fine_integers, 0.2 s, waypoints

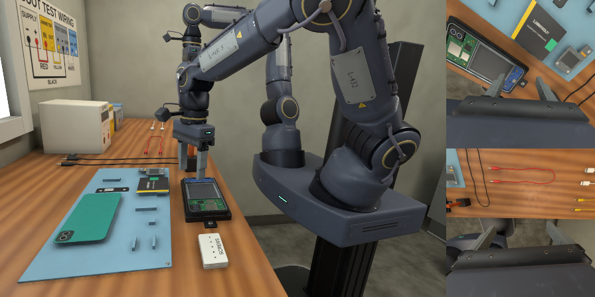R 362 -361 1070, 0 0 -100, 0 -100 0, 110. L 425 6 862, 0 0 -100, 41 -91 0, 66. Camera 550 571 1085, -33 -90 -27, -94 32 7
36194,-36089,106959,31413,0,-33,11000,42497,620,86199,-30723,-6502,-26,6604

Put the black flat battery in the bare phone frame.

36253,-36068,106916,31409,1,-18,11000,43605,774,86699,-28682,-12773,-13,9495
